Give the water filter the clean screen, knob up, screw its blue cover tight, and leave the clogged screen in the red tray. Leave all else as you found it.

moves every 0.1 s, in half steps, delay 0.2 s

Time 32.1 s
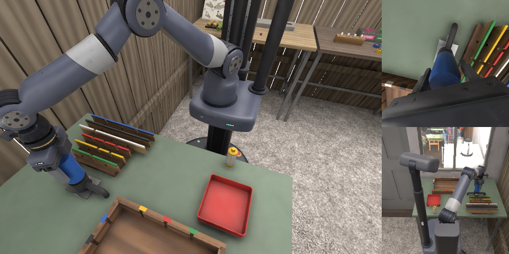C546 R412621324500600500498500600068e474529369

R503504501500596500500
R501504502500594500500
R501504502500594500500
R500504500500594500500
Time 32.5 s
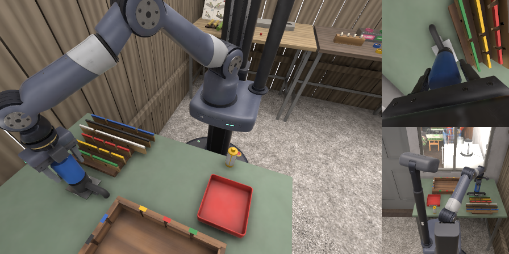C546 R412622324500600500565500576068e474529369

R500504500500590500500
R501502502499556498500
R501500502500520500500
hold
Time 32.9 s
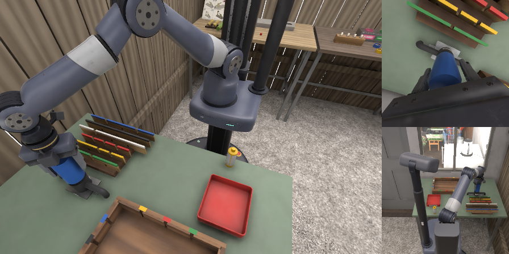C546 R412622324500600500598500521068e474529369

R502502499
R502502499500500500460
R501502502499500498460
R501502502500500500460
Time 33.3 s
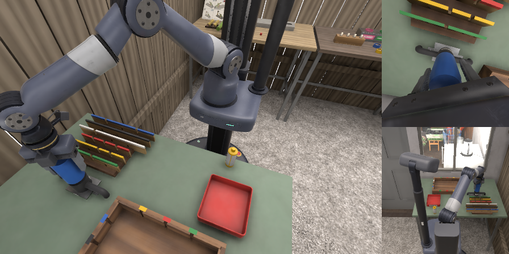C546 R412622324500600500599500517068e474529369

R501502502500500500460
R503502501500492500490
R503500501500460500490
R503498501500424500490
